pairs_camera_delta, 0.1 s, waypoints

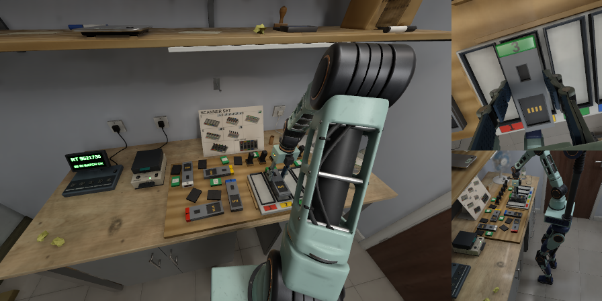R 254 125 751, 0 75 67, 98 -12 14, 57. Base. Camera 703, 0 -75 -67

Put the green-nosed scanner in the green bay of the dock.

position x=+81 y=-9 z=+19 rotation rx=+0.5 ry=-0.3 rz=-0.3 grip=-11 | base forward=+0 left=+0 turn_left=+0.0
